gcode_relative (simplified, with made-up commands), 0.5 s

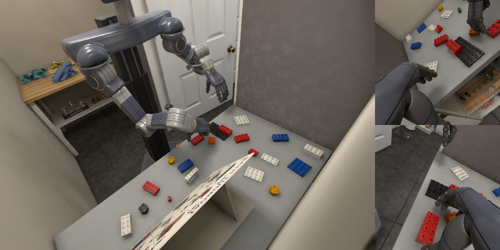R 434 -16 47, -19 2 -98, 14 99 0, 77, tips 15 1 124, 24 92 125, 6 93 125, -10 41 66, -22 39 59. L 341 221 98, 0 0 -100, -98 17 0, 96, tips 15 12 123, 21 -106 124, 4 -106 125, -13 -107 122, -28 -104 102. Base. Camera 876 -396 651, -59 44 -67, 69 72 -13

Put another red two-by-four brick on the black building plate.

T1 G91 G1 X-0.6 Y0.6 Z-23.2 A0.8 B0.1 C0.9 S77.0
